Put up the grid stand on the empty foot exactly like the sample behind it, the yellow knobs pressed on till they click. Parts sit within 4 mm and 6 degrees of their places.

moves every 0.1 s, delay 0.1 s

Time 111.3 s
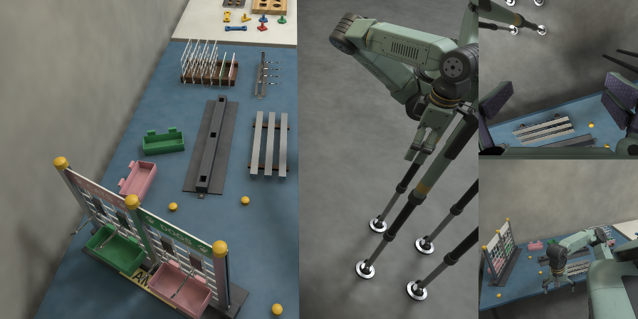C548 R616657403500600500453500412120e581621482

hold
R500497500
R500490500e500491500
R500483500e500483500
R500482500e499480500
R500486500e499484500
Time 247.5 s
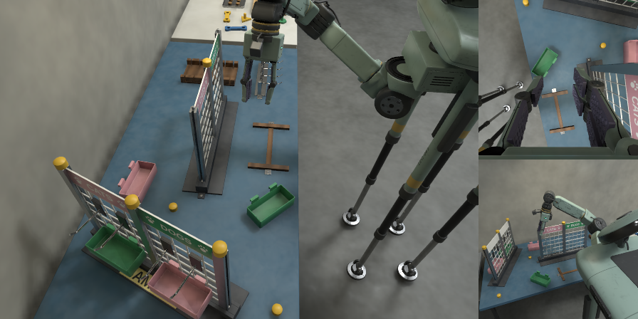C548 R510628419491595471405501531044e558618500

hold
hold
hold
R502509490500499500500
R503519478
R504527469501498500500
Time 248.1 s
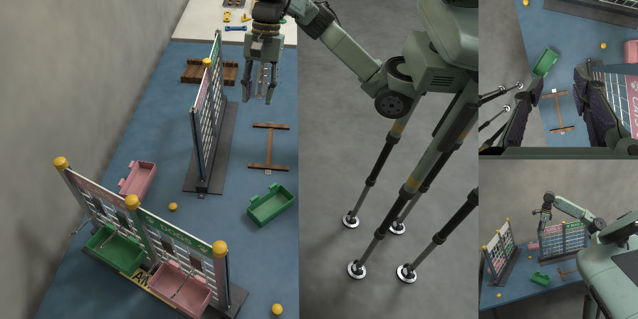C548 R511629418491595471405501531044e557619500

R506532464501497500500e481520483
R507533461501497500500e479523479
R506534460500497500500
R506533461500497500500
R506534461500497500500
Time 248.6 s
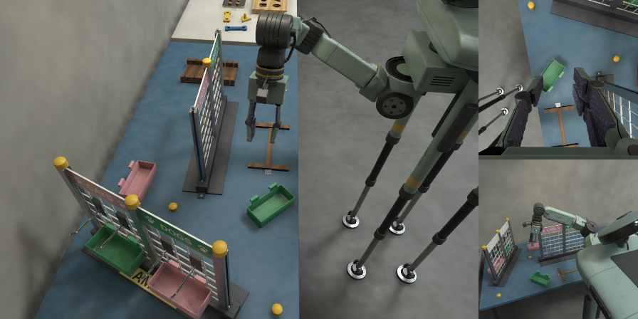C548 R514648396493596472403500525044e547628488

R506534462500498500500
R506534461500498500500
R506534460500498501500
R506533461500497501500
R506534461500497500500
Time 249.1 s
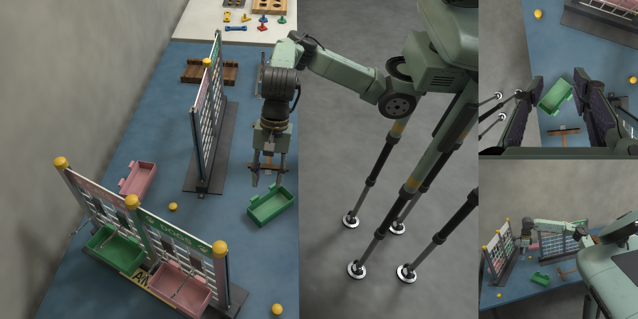C548 R516664377494596473402500522044e543633477

R505534462500498500500
R506536461500498500500
R505536461500498500500
R505535463500498500500
R505535463500498500500
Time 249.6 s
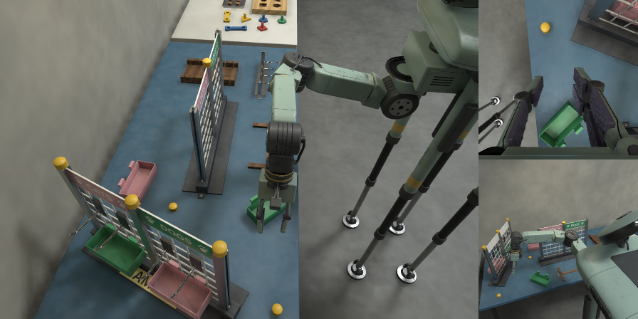C548 R519683356496596474401500517044e539641460

R505535463500498501500
R505536462500498501500
R505535464
R504535466500499500500
R503531472500498500500
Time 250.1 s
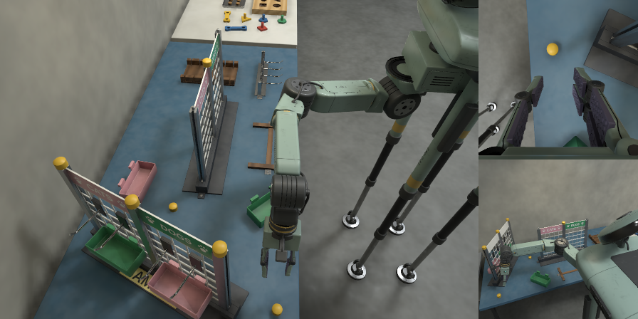C548 R522702336497597474401500513044e541650441

R502523479
R500512490
hold
hold
hold
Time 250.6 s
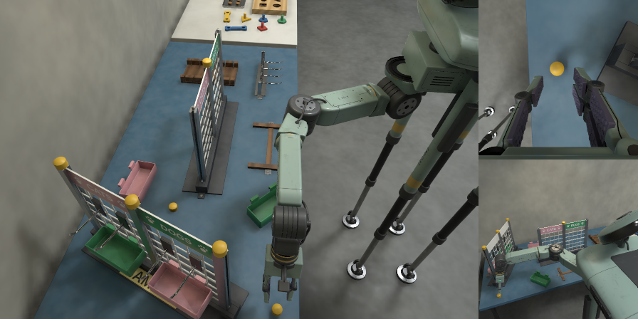C548 R523713327497597475401500512044e543656431

hold
hold
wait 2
R500512496
R500524492
R501530490
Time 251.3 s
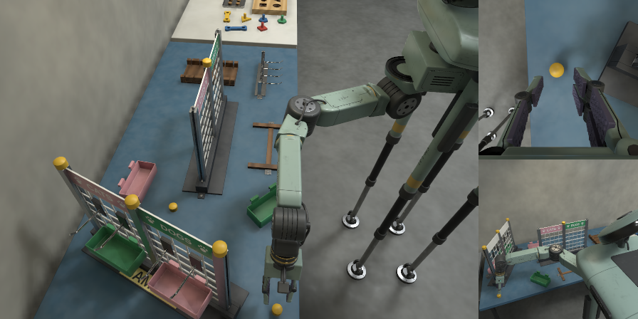C548 R523716326497597474401500512044e543657431

R501527491
R500517494
R499509498
hold
R500500500
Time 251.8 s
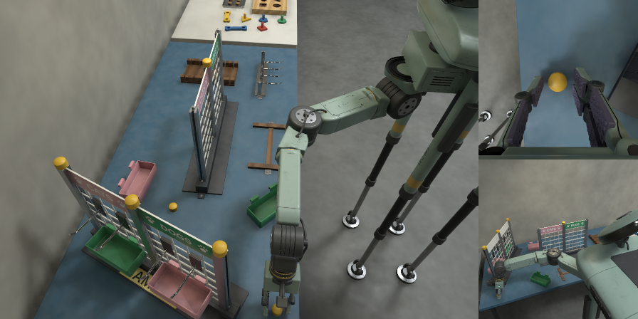C548 R523726323497597474401500512044e545663427

hold
R500500500500500500460
R500500500500500500460
R500500500500500500460
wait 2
R500500500500500500460
hold
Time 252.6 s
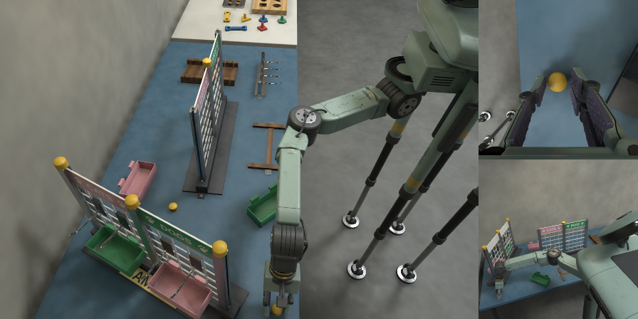C548 R523726323497597474401500512032e544663427

hold
hold
hold
R500494500
R500484501
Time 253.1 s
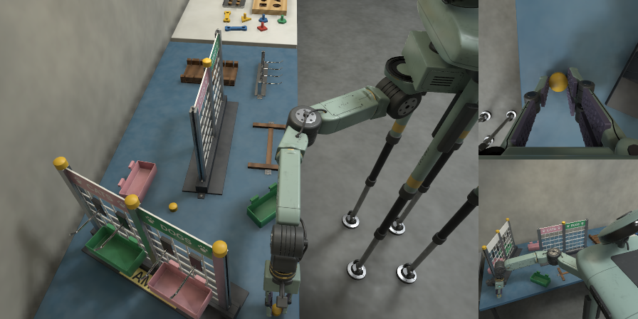C548 R523726323497597474401500512026e544663427

R499478509500502500500
R498479521500505500500
R496479534500507499500
R495478543501509498500
R494476549501510498500
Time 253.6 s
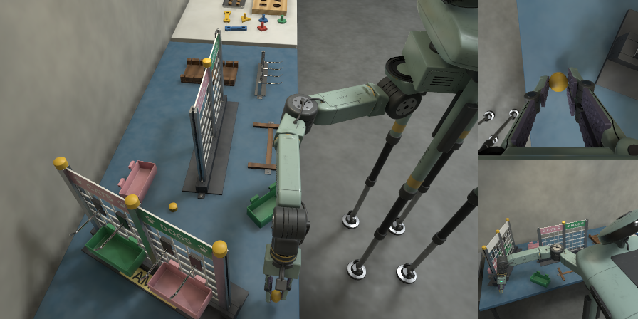C548 R522716331495596474402500518026e541657436

R494477550501510499500
R493477551501510499500e494487546
R494477551502511499500
R494476552501511498500
R494476551501511498500
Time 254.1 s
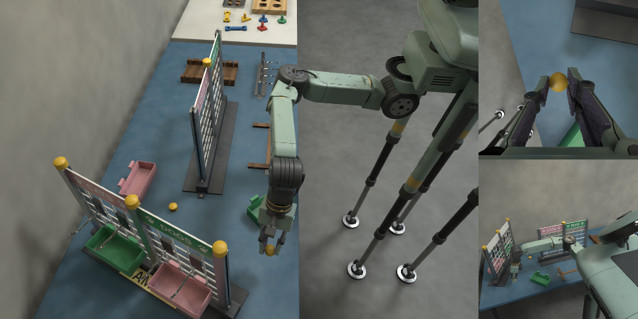C548 R519703358492597476407501536026e537648462

R493477550501511499500
R494477551501511499500
R494476551501510499500
R494477550501510499500
R493477551501511499500
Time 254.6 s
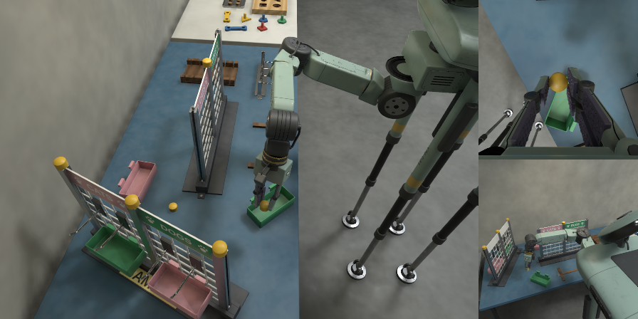C548 R517691385488597479416502554026e542640486

R493477550500511499500
R493476551500511500500
R494476551500510500500
R494476550500510500500
R493476550500510500500
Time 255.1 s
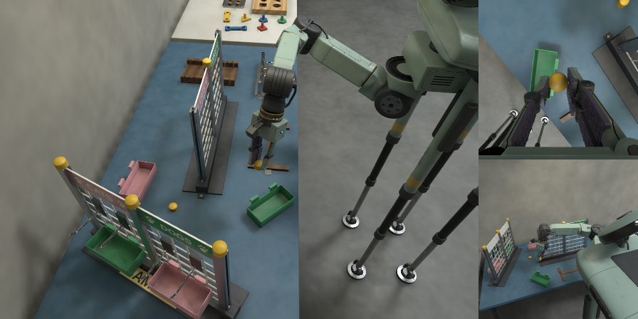C548 R514678412485597481428502569026e553634508

R493476551500511500500e524496530
R494477550501510500500
R494476550501510500500
R493475550500510500500
R492476550500510501500
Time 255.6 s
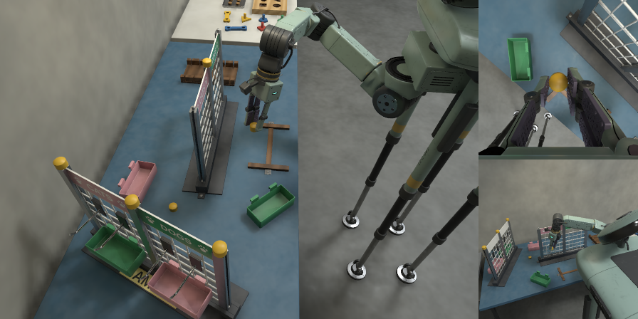C548 R511665439481597484443502582026e566631524

R492477550501510501500
R491478550501511501500
R490478550501511500500
R488480551501511500500
R487481551501511500500
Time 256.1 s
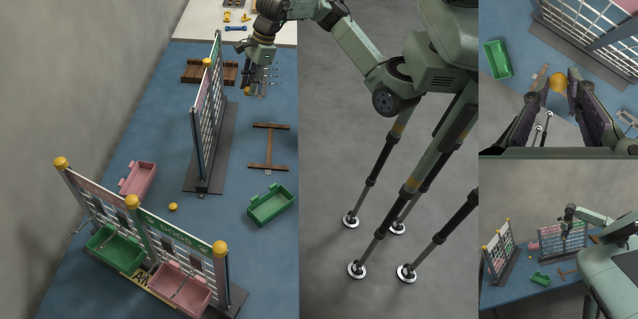C548 R506653466477597488460501591026e579628533

R487483551501512500500
R487484552501512500500
R486485551501512501500
R486485551501512500500
R485485551501512500500
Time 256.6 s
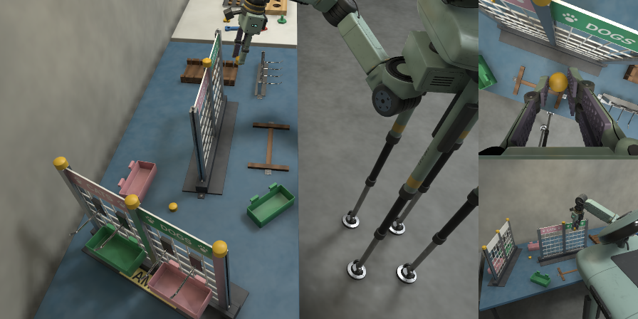C548 R500643494475597494480501598026e586626536

R485486552501512501500
R484487553501513501500
R484487550501512501500
R484489545501511500500
R485493536501509500500
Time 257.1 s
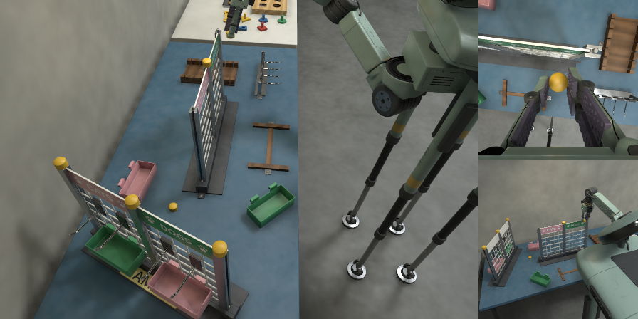C548 R492636522475597500503501600026e585622533

R489496524501506501500
R495498510
hold
R499500499
hold
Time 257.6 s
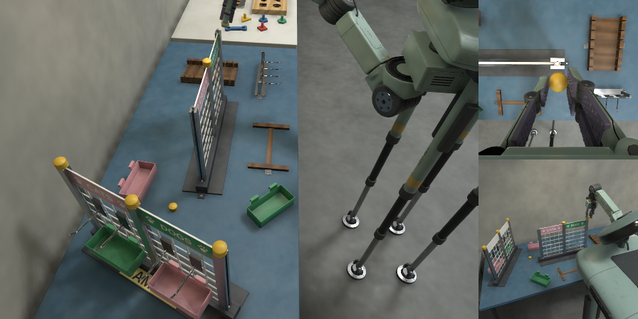C548 R488634533474597503512500599026e581621530

R496501500
R490503500
R485504500
R484505500
R488504501
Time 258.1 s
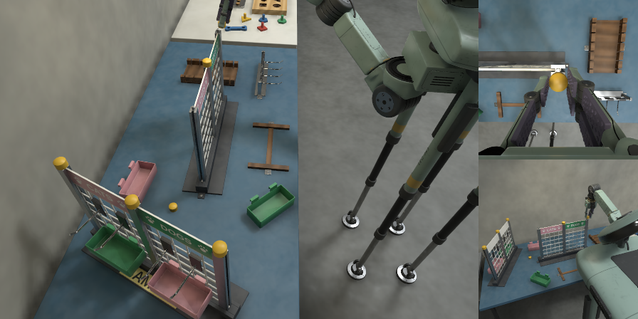C548 R483635533475597503511500599026e576622527

R494504501
R499504500
R500504500
R500504500
R500505500
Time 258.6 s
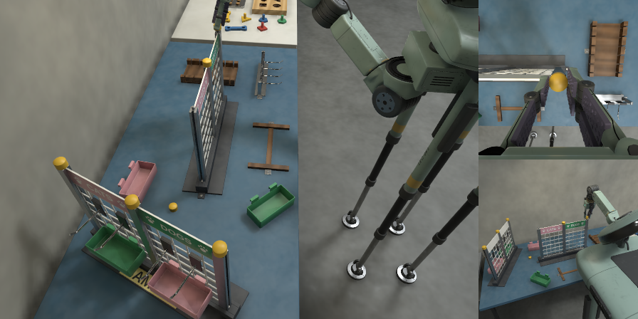C548 R481637534474597503512500599026e575623527

hold
R500501500
hold
hold
R500503500
R500505500
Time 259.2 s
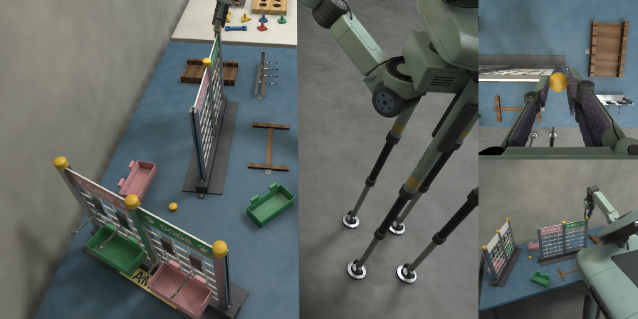C548 R481639534474597503512500599026e576623528

R500506500
R500506500
R499507500
R498509501
hold
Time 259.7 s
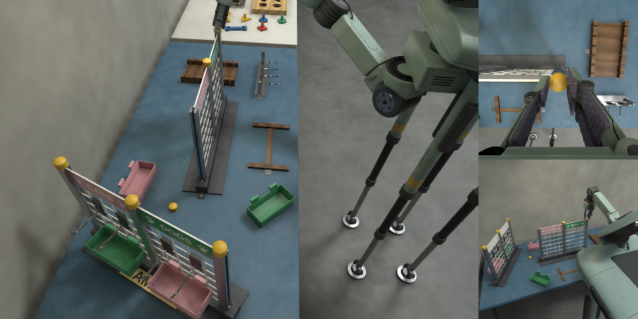C548 R481639533473596503512500599026e577624529

hold
R499506500
R499502500
R499500500
R500498500
R501497500
hold
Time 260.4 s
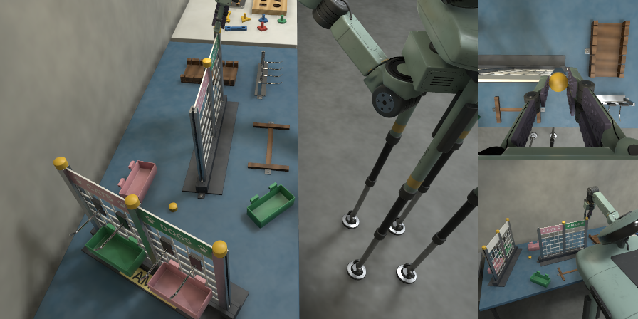C548 R481639534474597503512500599026e576624528

hold
hold
R500501500
R500502500500500500518
hold
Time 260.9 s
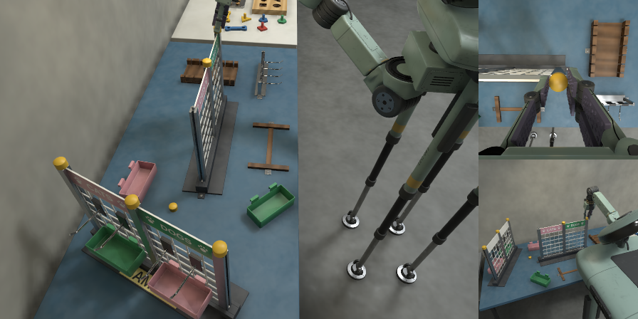C548 R481639534474597503512500599026e576624528

hold
R500501500
hold
hold
R501498500
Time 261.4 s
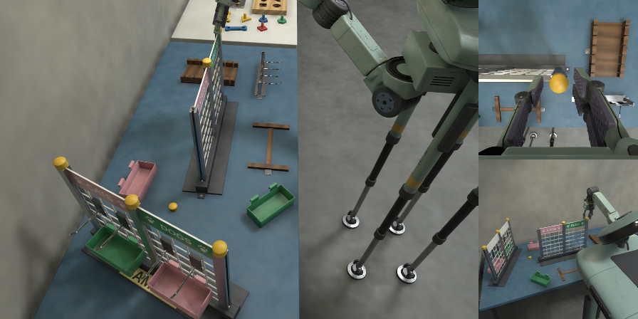C548 R481639534474597503512500599044e576624528

R503489500
R506479499
R509476497500501500500
R511480495499503501500
R517488489497506501500
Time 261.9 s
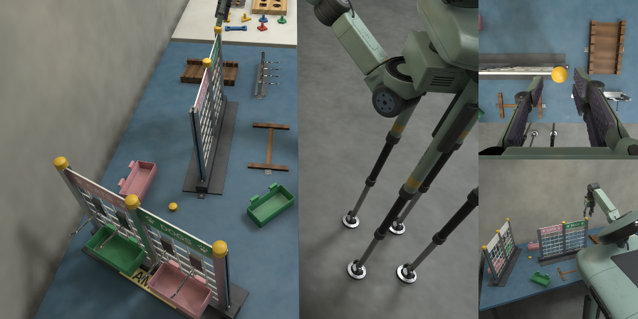C548 R485631532474596503513501599044e577619526

R524494484496508501500
R526497483496508500500e522501517
R522498485496507500500
R512499491497504499500
R504500497
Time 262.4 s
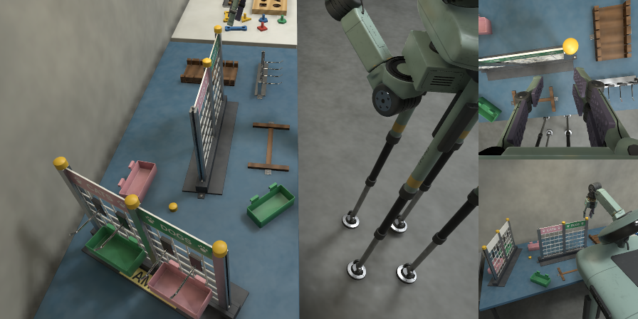C548 R495629525472596501525506597044e587619532

hold
hold
hold
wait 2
B500503500
B501507500
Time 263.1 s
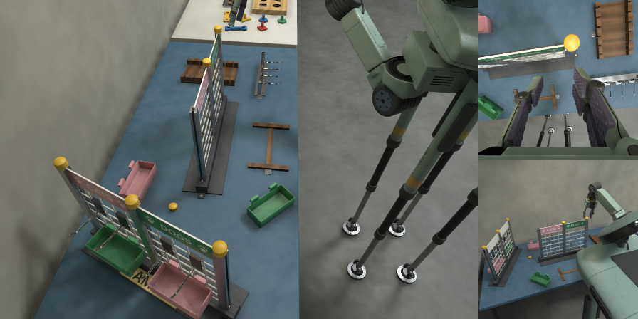C548 R495629525473596500526507596044e587619532

B501511500
B501514500
B501518500
B502521500
B502525500
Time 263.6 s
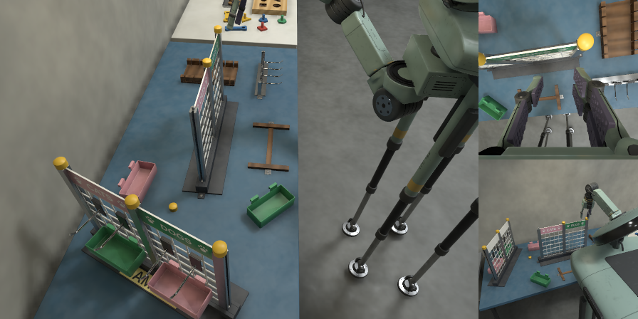C548 R494629518473596500526507596044e586619526

B502527500
B502530499
B503533499
B503535500
B503537500
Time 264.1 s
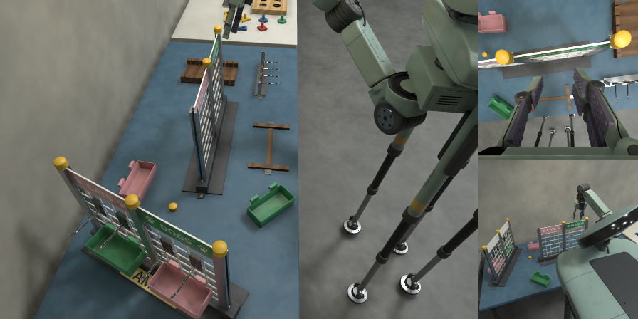C548 R491629502473596500526507596044e583619511

B503539500
B503541500
B503542500
B504544499
B504544499
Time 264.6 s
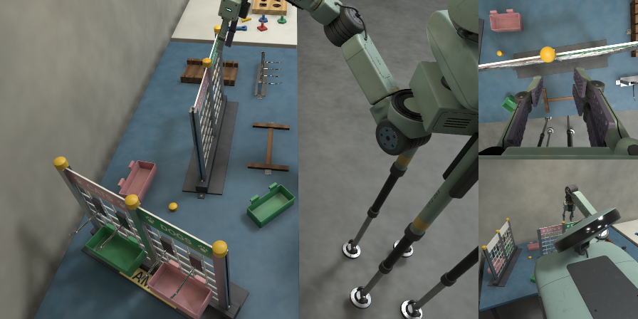C548 R486629481473596500526507596044e578619490

B503546500
B503546500
B504546500
B504545500
B503544500
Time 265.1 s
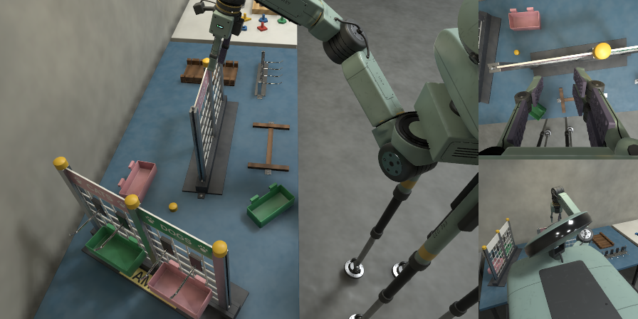C548 R481629455474596500526507596044e572619462

B503543499
B503542499
B503540500
B503539500
B503537500
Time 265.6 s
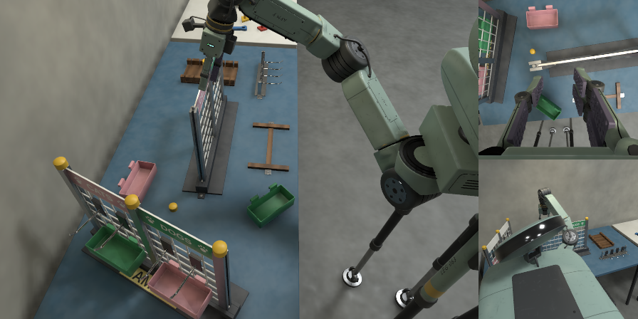C548 R477629435473596500526507596044e569619444

B503534500
B503531500
B502529500
B502526500
B502522500
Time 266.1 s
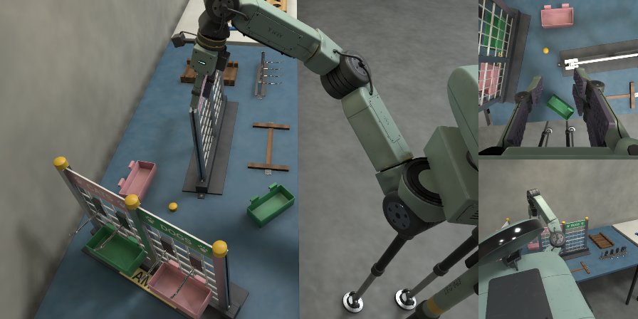C548 R473629418474596500526507596044e565619427

B502519499
B501516499
B501512500
B500509500
hold
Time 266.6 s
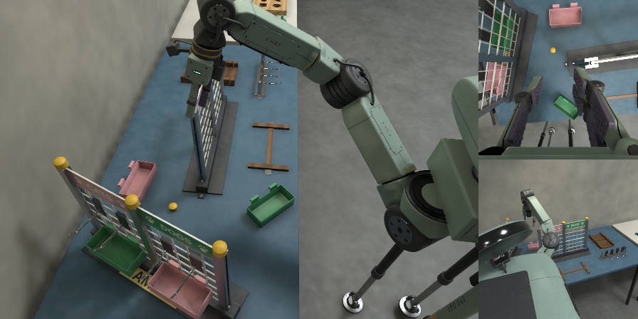C548 R471628410473596500526507596044e563619417

hold
hold
hold
hold
R496514496500501500500
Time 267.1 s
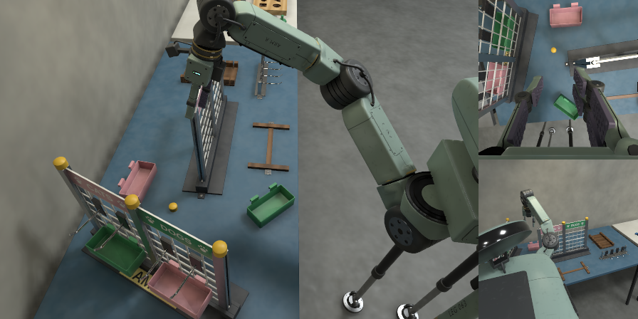C548 R471629409473596500526507596044e563619416

R491530492501502500500
R486544489501502499500
R485548488501502499500
R484552489501503499500
R484554491502503500500
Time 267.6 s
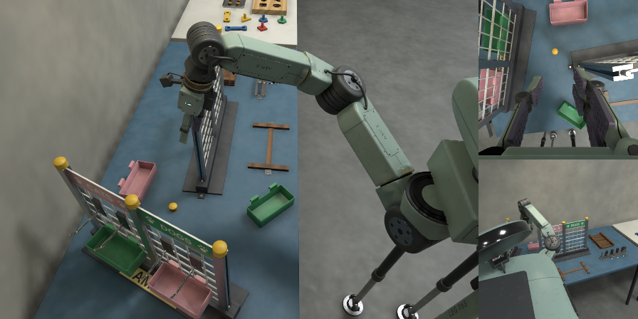C548 R465648405475597503529505595044e561626420

R485555492502503500500
R486554494501503500500
R485554497501502500500
R485554498501502500500
R486554499501502500500
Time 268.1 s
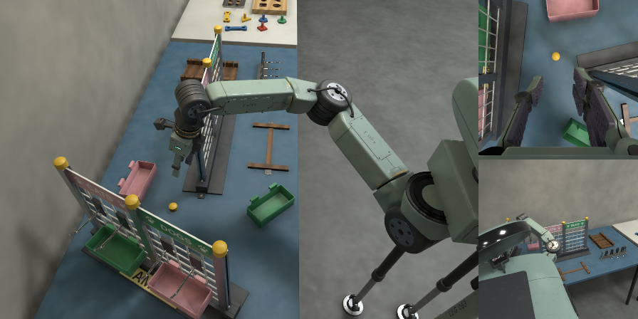C548 R457678402476597507534502594044e557638423

R486553499501501500500
R486554500501501500500
R486552501501501500500
R489543502
R492534502
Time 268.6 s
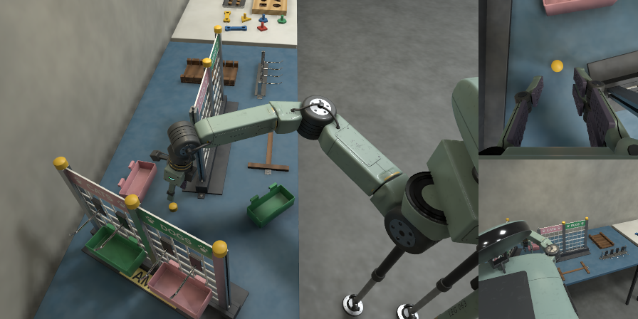C548 R449706401476597509536500593044e551650423

R495518501
R498505500
hold
hold
hold
R498512501
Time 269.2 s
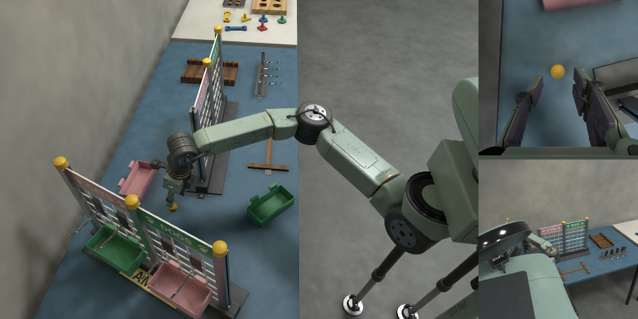C548 R448713402476597509537500593044e549655422

R495524502501501500500e497515499
R494530502
R494526502
R496517502
R498509501
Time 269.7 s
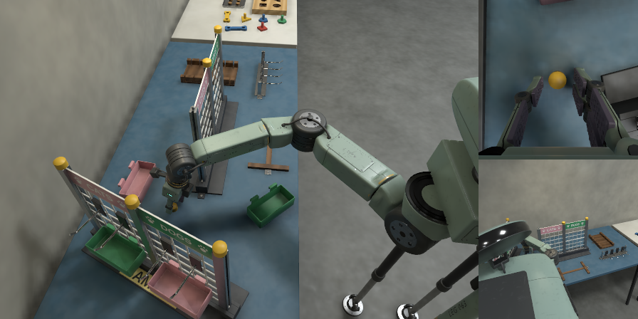C548 R445724403476597510537499593044e547661421

hold
hold
R500500499500500500460
R500500500500500500460
R500500500500500500460
